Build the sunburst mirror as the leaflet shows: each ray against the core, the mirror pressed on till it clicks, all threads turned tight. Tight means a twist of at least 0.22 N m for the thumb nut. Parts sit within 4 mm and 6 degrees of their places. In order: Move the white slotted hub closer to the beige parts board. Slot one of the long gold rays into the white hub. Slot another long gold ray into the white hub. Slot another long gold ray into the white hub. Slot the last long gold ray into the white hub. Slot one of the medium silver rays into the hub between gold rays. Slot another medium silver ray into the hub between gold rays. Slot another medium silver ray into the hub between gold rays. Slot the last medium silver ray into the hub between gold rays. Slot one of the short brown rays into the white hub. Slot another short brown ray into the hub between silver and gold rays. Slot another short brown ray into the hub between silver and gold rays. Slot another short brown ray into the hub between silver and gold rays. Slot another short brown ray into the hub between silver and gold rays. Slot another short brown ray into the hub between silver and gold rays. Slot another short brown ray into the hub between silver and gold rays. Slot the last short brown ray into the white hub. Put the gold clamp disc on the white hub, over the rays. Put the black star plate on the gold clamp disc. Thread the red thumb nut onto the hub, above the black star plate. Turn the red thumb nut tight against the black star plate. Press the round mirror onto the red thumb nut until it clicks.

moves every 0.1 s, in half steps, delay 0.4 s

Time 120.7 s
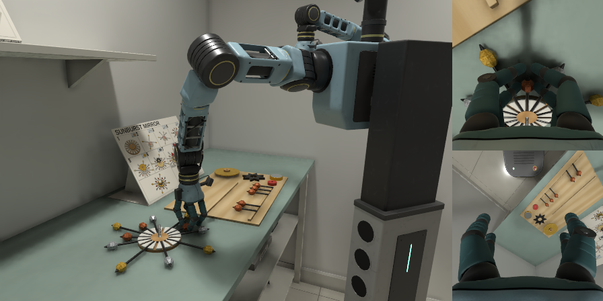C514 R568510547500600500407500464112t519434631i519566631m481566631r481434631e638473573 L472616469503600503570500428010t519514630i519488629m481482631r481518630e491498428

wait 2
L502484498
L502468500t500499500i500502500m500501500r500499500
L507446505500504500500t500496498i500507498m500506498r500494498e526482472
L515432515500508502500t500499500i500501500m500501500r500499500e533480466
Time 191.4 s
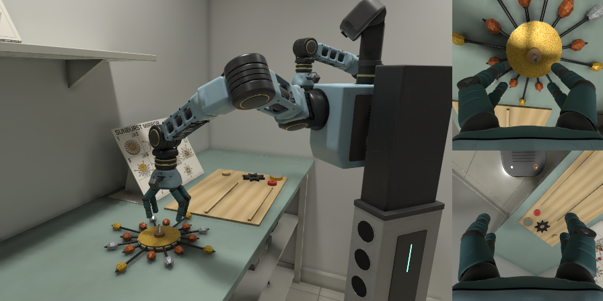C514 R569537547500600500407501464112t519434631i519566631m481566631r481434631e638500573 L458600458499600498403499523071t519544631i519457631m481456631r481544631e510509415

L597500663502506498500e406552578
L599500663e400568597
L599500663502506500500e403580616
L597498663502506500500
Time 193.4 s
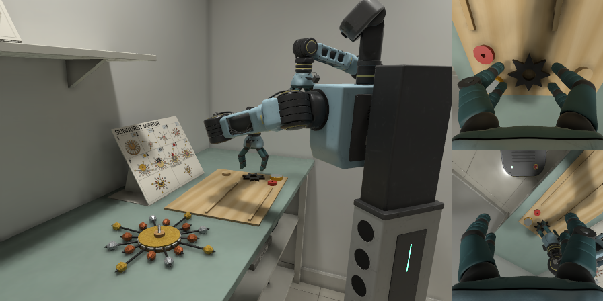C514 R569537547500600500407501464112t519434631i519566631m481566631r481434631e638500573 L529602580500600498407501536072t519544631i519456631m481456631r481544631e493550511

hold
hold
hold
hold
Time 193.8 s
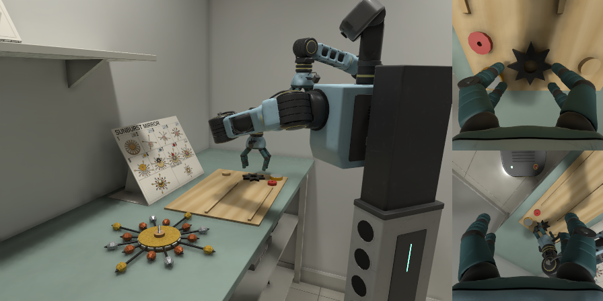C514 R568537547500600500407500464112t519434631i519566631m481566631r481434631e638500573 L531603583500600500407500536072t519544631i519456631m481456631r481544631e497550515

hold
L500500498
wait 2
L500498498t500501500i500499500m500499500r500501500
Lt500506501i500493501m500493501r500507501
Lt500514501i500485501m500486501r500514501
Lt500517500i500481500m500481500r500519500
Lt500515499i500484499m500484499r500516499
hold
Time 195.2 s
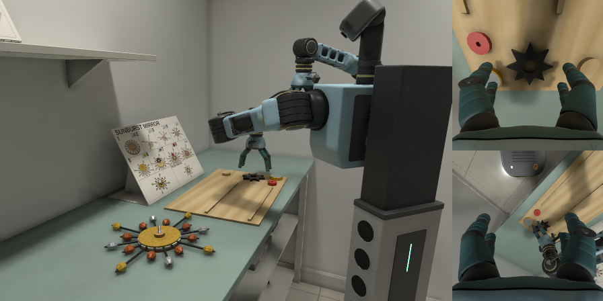C514 R568537547500600500407500464112t519434631i519566631m481566631r481434631e638500573 L530603583500600500407500536112t519564631i519436632m481436632r481564631e497550515

L495508503
L495510503t500489500i500511500m500511500r500488500
L498508502t500489500i500510500m500511500r500489500
Lt500490500i500511500m500511500r500490500
L500504500t500498500i500504500m500504500r500495500
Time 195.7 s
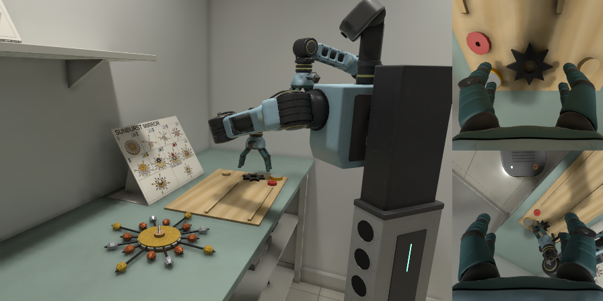C514 R569537547500600500407500464112t519434631i519566631m481566631r481434631e638500573 L530604583500600500407500536104t519559632i519439632m481439632r481560631e497550515

L500504498t500497500i500502500m500502500r500497500
L500504498t500499500i500501500m500501500
L502504498t500494500i500507500m500507500r500493500
L502504498t500499500i500501500m500501500r500498500
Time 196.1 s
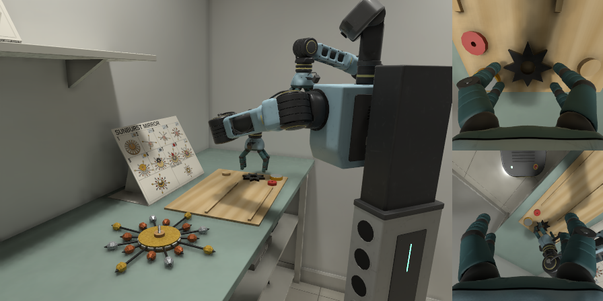C514 R568537547500600500407500464112t519434631i519566631m481566631r481434631e638500573 L529605584500600500407500536078t519546631i519452632m481452632r481547631e497550515

L502504498t500496500i500507500m500507500r500492500
L502504498t500501500i500500499m500500499r500501500
L502504498
L502504498m500498500
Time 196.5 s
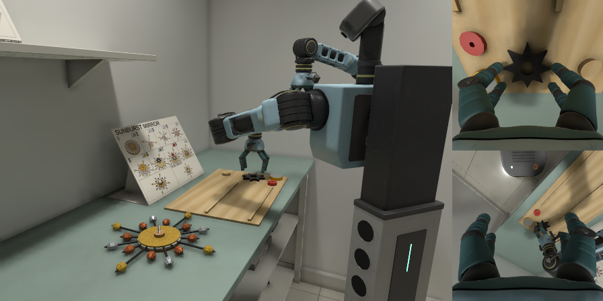C514 R568537547500600500407500464112t519434631i519566631m481566631r481434631e638500573 L529606584500600500407500536072t519543631i519455632m481456632r481543631e497551515

L502504498i500499500
L500506498
L500516498
L500528498
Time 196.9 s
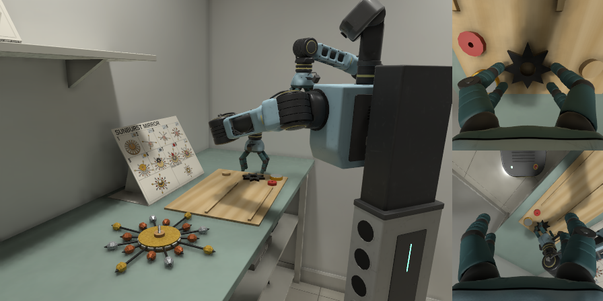C514 R568537547500600500407500464112t519434631i519566631m481566631r481434631e638500573 L529607584500600500407500536071t519544631i519456631m481457631r481543631e497551515

L502532498
L502530498
L502522498
L502516498t500495500i500506500m500505500r500495500
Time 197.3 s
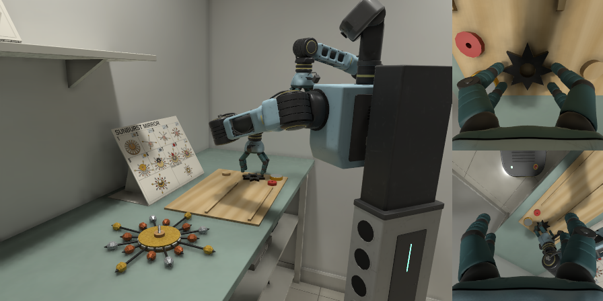C514 R569537547500600500407500464112t519434631i519566631m481566631r481434631e638500573 L529609584500600500407500536072t519544631i519456631m481456631r481543631e497551515

L502510498t500489500i500512500m500511500r500489500
L502506498t500489500i500512500m500511500r500489500
Lt500499500i500503500m500502500r500498500
Lt500497499i500507499m500505499r500495499
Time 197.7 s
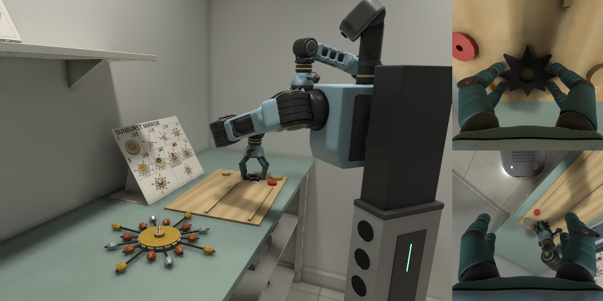C514 R568537547500600500407500464112t519434631i519566631m481566631r481434631e638500573 L529613584500600500407500536072t519544631i519456631m481456631r481543631e498553514

Lt500494499i500510499m500509499r500491499
hold
Lr500491499
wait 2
L500486498
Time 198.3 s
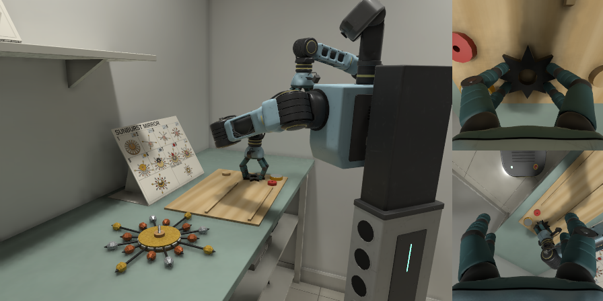C514 R569537547500600500407500464112t519434631i519566631m481566631r481434631e638500573 L529614584500600500407500536056t519536631i519464631m481464631r481536631e498554514

L500470498
L496446491
L490428480
L474424452502500500500
L458430423502500498500
L437450390502500498500
L422470363502502498500
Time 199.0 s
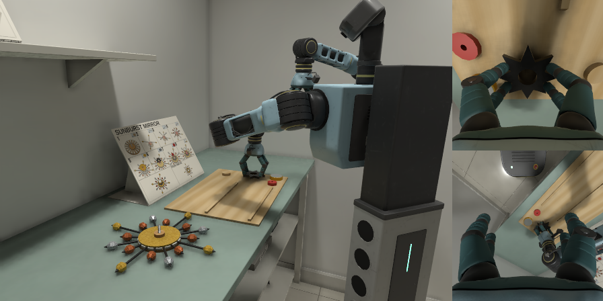C514 R568537547500600500407500464112t519434631i519566631m481566631r481434631e638500573 L529610583500600500407500536056t519536631i519464631m481464631r481536631e497553514

L413486345502502498500
L409494336502502498500
L409498334502502498500
L409498334502502498500
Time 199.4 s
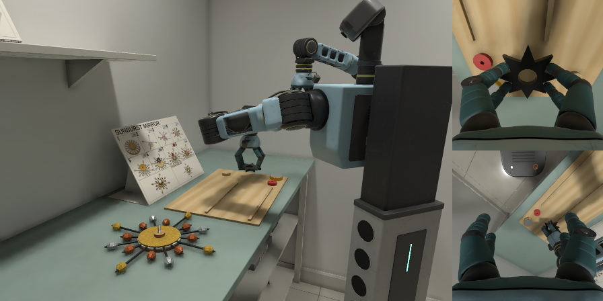C514 R569537547500600500407500464112t519434631i519566631m481566631r481434631e638500573 L522599572500600502407499536056t519536631i519464631m481464631r481536631e489549505

L409498334
L409498334500502498500
L409498334500502498500
L407498334503502496500e575388339
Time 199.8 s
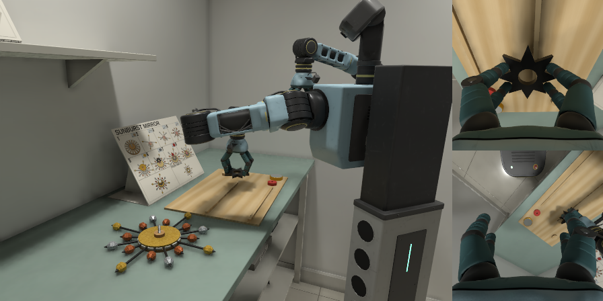C514 R568537547500600500407500464112t519434631i519566631m481566631r481434631e638500573 L508599547501600505407499537056t519536631i519464631m481464631r481536631e478543477

L407496336e590402356
L407496336504502499500e601418377
L409496336504502499500e601436399
L409496336e598450415
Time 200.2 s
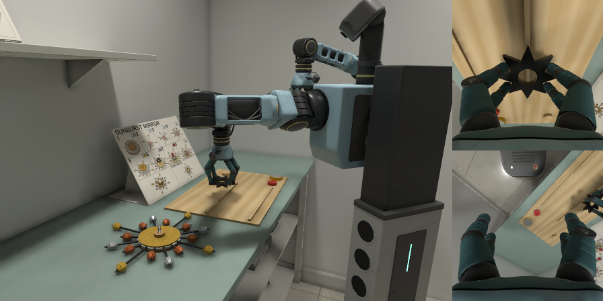C514 R568537547500600500407500464112t519434631i519566631m481566631r481434631e638501573 L493599521502600507408500538056t519536631i519464631m481464631r481536631e481527448

L409496336504500499500e586468435
L409498336e573484447
L409498336504502499500e559498458
L411498338e543510467
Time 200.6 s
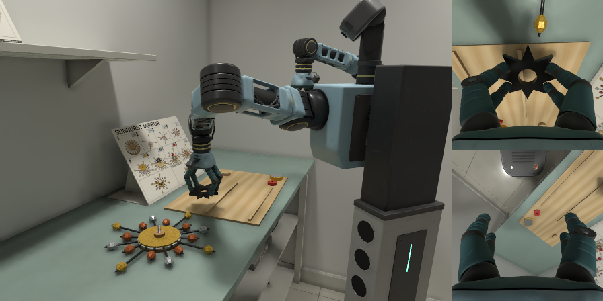C514 R568537547500600500407500464112t519434631i519566631m481566631r481434631e638500573 L478598496504599509408500539056t519536631i519464631m481464631r481536631e496513426

L420498354502502498500
L432500375502502500500
L452508409
L468520441
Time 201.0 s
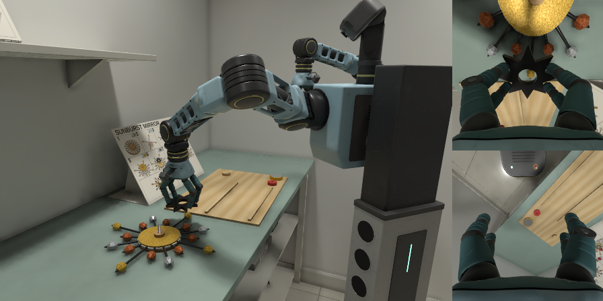C514 R568537547500600500407500464112t519434631i519566631m481566631r481434631e638500573 L464598471505599512408500539056t519536631i519464631m481464631r481536631e508509416

L486534469
L494546487
L499546496
L500540498
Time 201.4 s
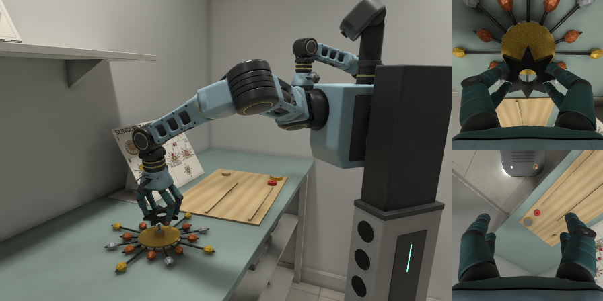C514 R568537547500600500407500464112t519434631i519566631m481566631r481434631e638500573 L453599452506599514408500540056t519536631i519464631m481464631r481536631e512511413

L502524498500500500500
L502512498
hold
hold
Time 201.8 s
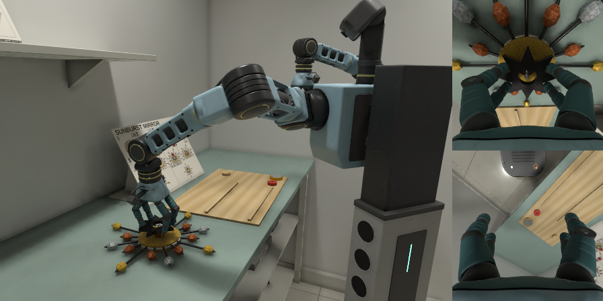C514 R568537547500600500407500464112t519434631i519566631m481566631r481434631e638500573 L451606449506599514409500541056t519536631i519464631m481464631r481536631e510514414

hold
hold
hold
hold
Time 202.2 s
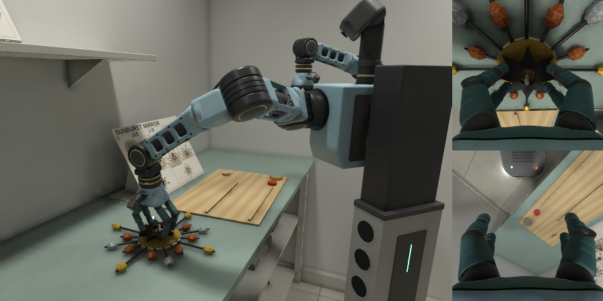C514 R568537547500600500407500464112t519434631i519566631m481566631r481434631e638500573 L451608449506599514409500541056t519536631i519464631m481464631r481536631e509515414

L504496501
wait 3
L502502498500498500500
L505506497500496500500
L505508497
L504506499
L504502501500498500500
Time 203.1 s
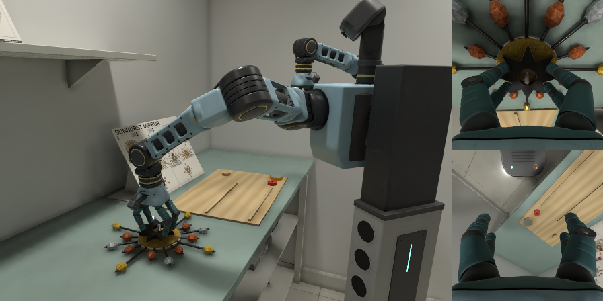C514 R568537547500600500407500464112t519434631i519566631m481566631r481434631e638500573 L452608449506599514409500541056t519536631i519464631m481464631r481536631e509515414

L504500503
L503498505
L505498505
L503500505498500502500e500508498
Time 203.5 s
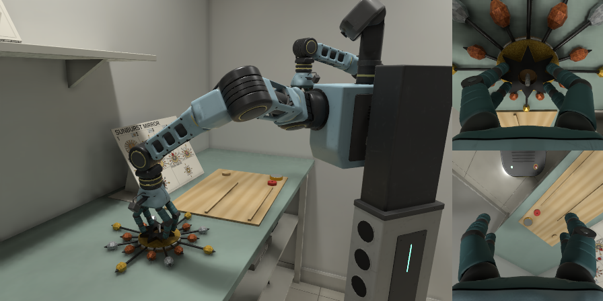C514 R568537547500600500407500464112t519434631i519566631m481566631r481434631e638500573 L452609449506599514408500539056t519536631i519464631m481464631r481536631e509515414

L504502503496500501500e500502500
L504502501493500503500
L504504501491500504500
L504504501486500508500
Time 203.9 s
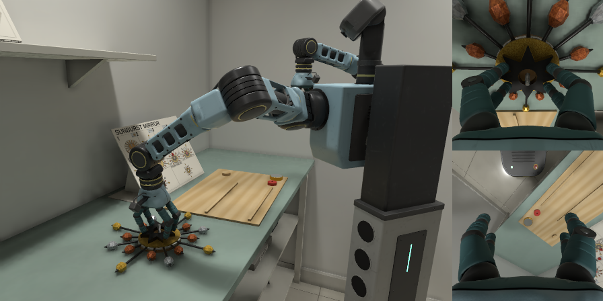C514 R568537547500600500407500464112t519434631i519566631m481566631r481434631e638500573 L452609450506599514408500538056t519536631i519464631m481464631r481536631e508515415

L504506501482500507500
L502506502484500507500
L502506500487500506500
L502504500
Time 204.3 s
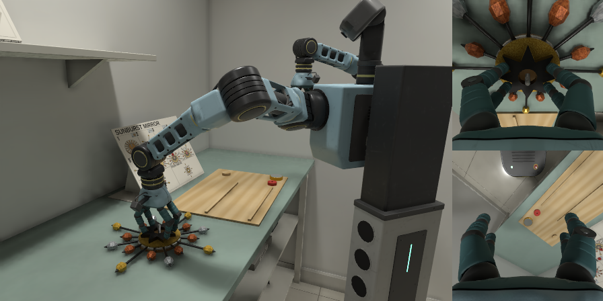C514 R568537547500600500407500464112t519434631i519566631m481566631r481434631e638501573 L452610450505599511408500538056t519536631i519464631m481464631r481536631e508515415

hold
hold
hold
Lt500496499i500507499m500506499r500494499
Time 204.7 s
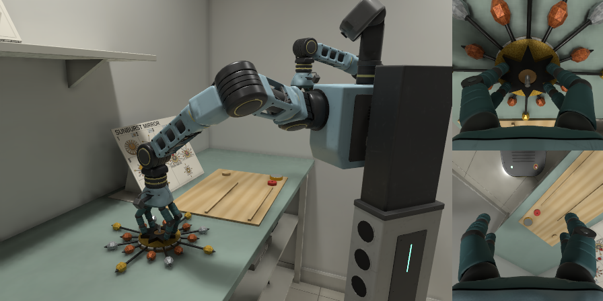C514 R568537547500600500407500464112t519434631i519566631m481566631r481434631e638501573 L452611450501600501408500538056t518536631i519464631m481464631r481536631e506512417

Lt500499500i500502500m500502500r500498500
Lt500501500i500499500m500499500r500501500
Lt500503500i500497500m500497500r500503500
Lt500505500i500495500m500495500r500505500
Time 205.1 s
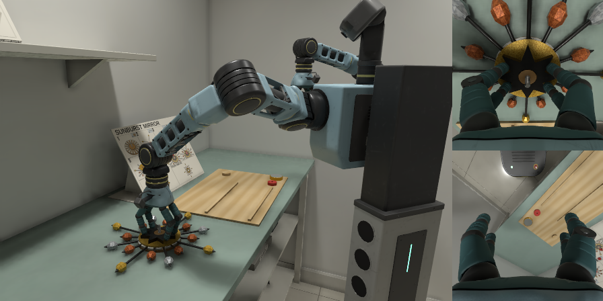C514 R568537547500600500407500464112t519434631i519566631m481566631r481434631e638501573 L452612450500600500408500538056t518536631i519464631m481464631r481536631e506512417

Lt500508500i500492500m500492500r500508500
Lt500505500i500495500m500495500r500506500
hold
Lr500501500
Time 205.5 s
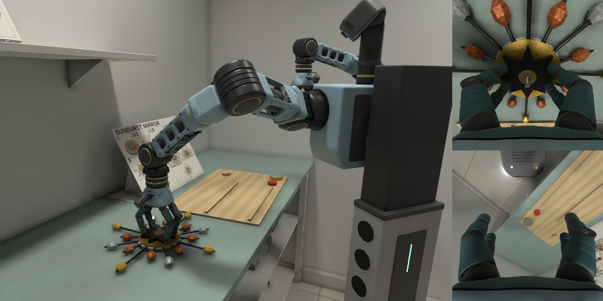C514 R568537547500600500407500464112t519434631i519566631m481566631r481434631e638501573 L452612450500600500408500538060t518538631i519462631m481462631r481537631e506512417

hold
hold
L502486498
L504470501t500494500i500506500m500506500r500494500
L509450508t500488500i500512500m500512500r500488500
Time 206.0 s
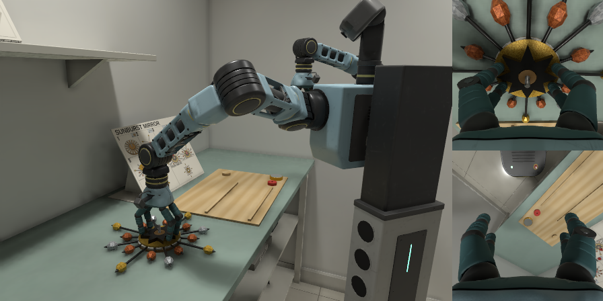C514 R568537547500600500407500464112t519434631i519566631m481566631r481434631e638501573 L452612450500600500408500538072t518544631i519456631m481456631r481544631e506512417

L517436519t500488500i500512500m500512500r500488500
L532436545t500488500i500512500m500512500r500488500e519476495
L551446573t500495500i500504500m500504500r500495500e512480500
L576466606t500496499i500507499m500507499r500493499e496484509
L593482632500500500500t500496500i500505500m500505500r500495500e478492518
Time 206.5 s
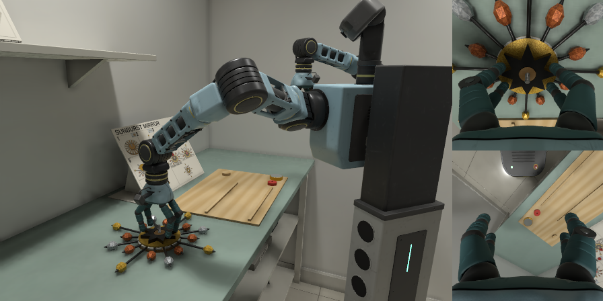C514 R568537547500600500407501464112t519434631i519566631m481566631r481434631e638501573 L452608450500600500408500538062t518539631i519461631m481461631r481539631e507511417

L606492648t500496500m500505500r500495500e460500529
L615498654t500499500i500502500m500503500r500497500e444514538
L619500655t500495499i500508498m500508498r500492498e429528550
L622500653t500498500i500503500m500503500r500497500e417544564
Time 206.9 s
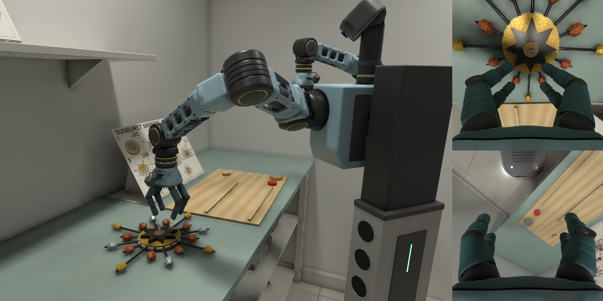C514 R568537547500600500407501464112t519434631i519566631m481566631r481434631e638501573 L459600460500600500408500538042t518528631i519471631m481471631r481529631e510507417

L624500652t500495499i500507498m500507498r500493498e405560580
L626498650t500501501i500498501m500497501r500503501e401580603
L629500649i500497501
L629498647
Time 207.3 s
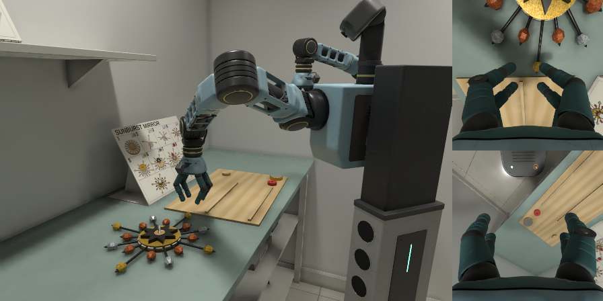C514 R568537547500600500407501464112t519434631i519566631m481566631r481434631e638500573 L475599484499600499408500538033t518525631i519476631m481476631r481524631e502507422

L631498645
L634498643502498498500
L636498642
L639500638e514610706
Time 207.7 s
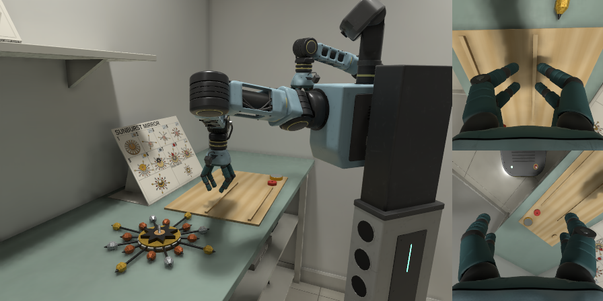C514 R568537547500600500407501464112t519434631i519566631m481566631r481434631e638500573 L494599507499600499408500538029t518523631i519478630m481478631r481522631e487518436

L641504637e539590703
L642510633e563570695
L633516623
L622520609
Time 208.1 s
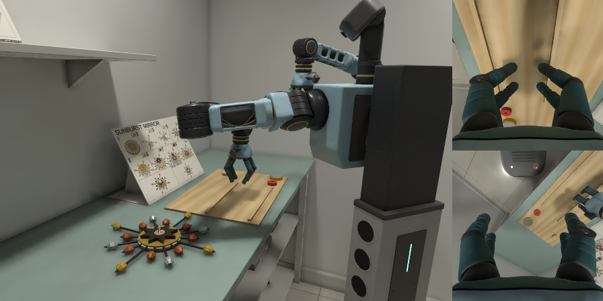C514 R568537547500600500407501464112t519434631i519566631m481566631r481434631e638500573 L514599530500600499407500538031t518524631i519476631m481476631r481524631e477538464

L594520583
L567516555
L539510530
L518506514
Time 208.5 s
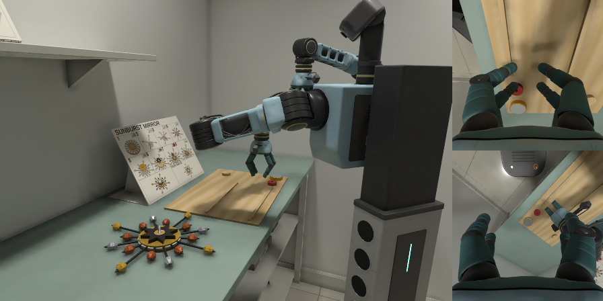C514 R568537547501600500407501464112t519434631i519566631m481566631r481434631e638500573 L535600552500600499407501537031t518524631i519476631m481476631r481524631e485552495

L507502505502500500500
hold
hold
hold
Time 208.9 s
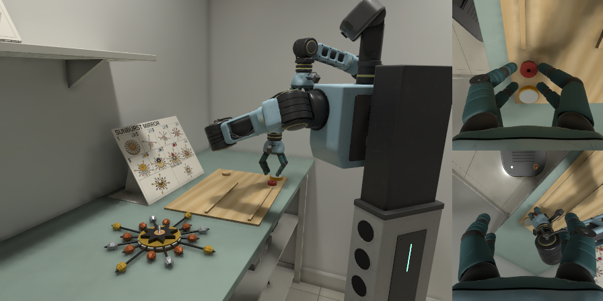C514 R569537547500600500407500464112t519434631i519566631m481566631r481434631e638500573 L548603563500600499407500538031t518524631i519476631m481476631r481524631e494555509

L496516501
L493530503500498500500
L491542502
L496544501
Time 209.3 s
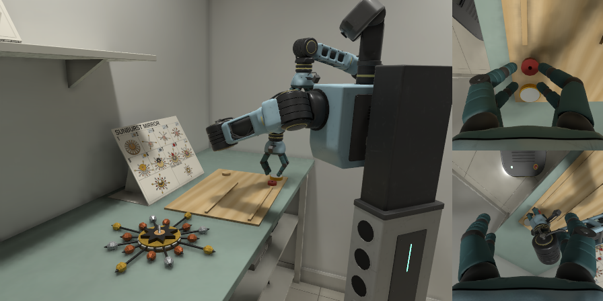C514 R569537547500600500407500464112t519434631i519566631m481566631r481434631e638500573 L549604564500600500407500538031t518524631i519476631m481476631r481524631e495555510

L498538500
L500532500
L500524500
L502518498t500494500i500506500m500506500r500494500
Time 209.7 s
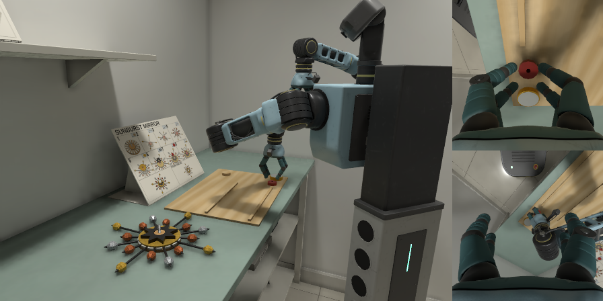C514 R569537547500600500407500464112t519434631i519566631m481566631r481434631e638500573 L547608564500600499407500537031t518524631i519476631m481476631r481524631e495556509

L502510498t500497500i500502500m500502500r500498500
L502506498t500495498i500507498m500508498r500492498
Lt500494500i500505500m500505500r500495500
Lt500496500m500500501r500500501
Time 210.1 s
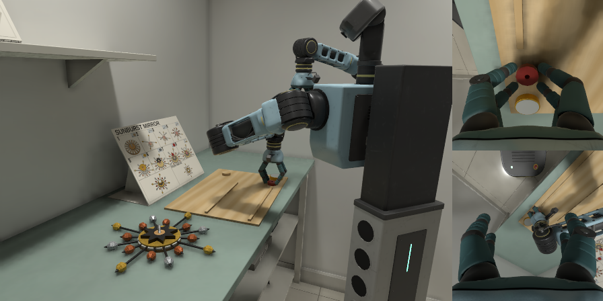C514 R569537547500600500407500464112t519434631i519566631m481566631r481434631e638500573 L547613564500600499407500537031t518523631i519476631m481476631r481524631e496558508

Lt500501500i500501500m500502499r500498499
Lt500498498i500506498m500508497r500492497
Lt500494497i500511496m500514495r500487495
Lt500495498i500507497m500509497r500491497
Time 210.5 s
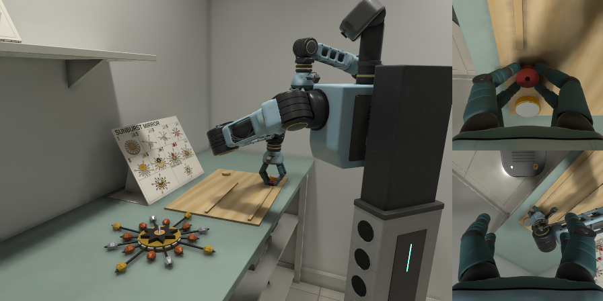C514 R569537547500600500407500464112t519434631i519566631m481566631r481434631e638500573 L547614564500600500407500537020t518518631i519481631m481480631r481520631e496559508

hold
Lt500497499i500505498
L500496498
L500484498
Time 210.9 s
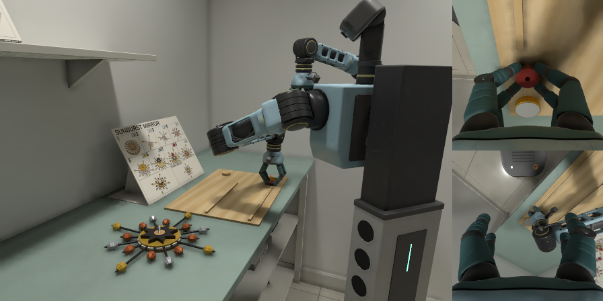C514 R569537547500600500407500464112t519434631i519566631m481566631r481434631e638500573 L547615564500600500407500537018t519517630i519483630m481481631r481519631e496559508

L500468498
L495446493500496500500
L487430483500490500500
L464426465500476500500
L440430442500460500500t500496499i500507498m500510497r500489497
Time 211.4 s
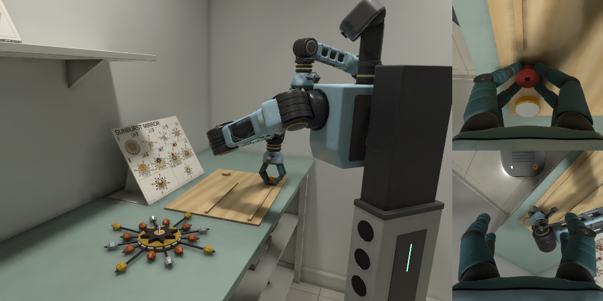C514 R569537547500600500407500464112t519434631i519566631m481566631r481434631e638500573 L547614564500600500407500537018t519517630i519483630m481481631r481519631e496559508

L412450416500442500500t500495499i500508497m500512496r500488496
L392470394498430500500i500509497r500487496
L378488379498420500500
L374496372498416502500m500512496
